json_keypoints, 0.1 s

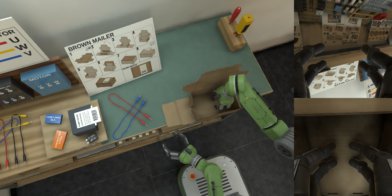R 502 -24 18, 1 0 -100, -100 7 -1, 22, tips 18 -19 147, 18 18 146, -18 19 147, -18 -19 147. L 386 276 -28, 77 47 -44, -43 88 18, 64, tips 18 40 147, 18 -40 147, -18 -40 147, -18 40 146. Base. Camera 303 429 1092, 29 -9 -95, -30 -95 0
{"right": {"points": [501.3, -24.8, 137.8, 523.0, -25.8, 17.9, 481.6, -22.8, 17.6], "thumb": [18.2, -19.3, 146.6], "index": [18.4, 18.3, 146.5], "middle": [-18.4, 18.6, 146.7], "ring": [-18.4, -19.4, 146.9]}, "left": {"points": [294.5, 220.0, 24.9, 368.0, 313.3, -20.8, 404.7, 238.7, -35.9], "thumb": [18.4, 40.2, 146.7], "index": [18.4, -40.3, 146.5], "middle": [-18.4, -39.9, 146.7], "ring": [-18.4, 40.1, 146.4]}, "base": [0.0, 0.0, 0.000]}

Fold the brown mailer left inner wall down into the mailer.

{"right": {"points": [499.0, -25.7, 123.6, 523.0, -27.6, 3.7, 475.6, -24.1, 3.6], "thumb": [18.2, -18.8, 146.6], "index": [18.4, 24.5, 149.4], "middle": [-18.4, 21.5, 148.5], "ring": [-18.4, -21.3, 148.0]}, "left": {"points": [325.7, 218.0, 23.4, 399.7, 311.8, -20.6, 436.8, 237.0, -35.7], "thumb": [18.4, 40.4, 146.8], "index": [18.4, -40.6, 146.6], "middle": [-18.4, -40.2, 146.7], "ring": [-18.4, 40.4, 146.5]}}
